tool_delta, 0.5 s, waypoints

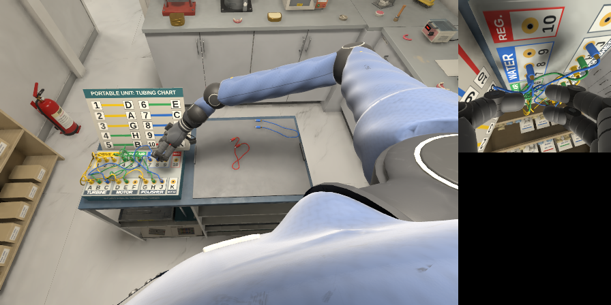R -301 778 482, -72 67 -21, 3 -27 -96, 24, tips 0 -24 158, 15 22 160, -15 23 160. Base. Head -25 58. Camera 905, 0 85 52, 100 0 0

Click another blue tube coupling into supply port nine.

R557526421508512552500t500499500i500501500m500500500 E501500
